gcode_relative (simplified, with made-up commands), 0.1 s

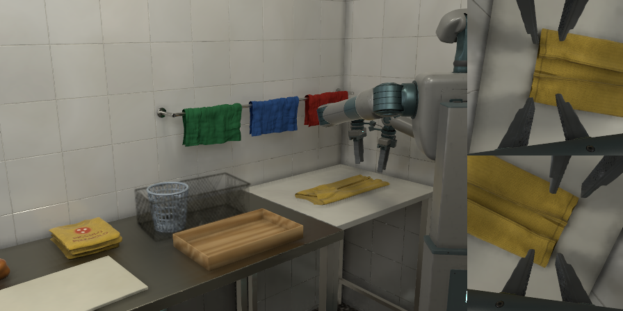R 654 150 85, 8 10 -99, 88 -47 2, 40. L 732 252 105, -6 -8 -100, -90 44 2, 40. Base. Camera -1649 556 710, 96 14 -24, 14 -99 -2

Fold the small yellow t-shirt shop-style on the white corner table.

T1 G91 G1 X-0.2 Y0.1 Z-1.8 A0.4 B0.1 C-3.1 S39.8
T2 G91 G1 X2.4 Y-1.9 Z-4.3 A-0.1 B0.0 C-2.7 S40.4
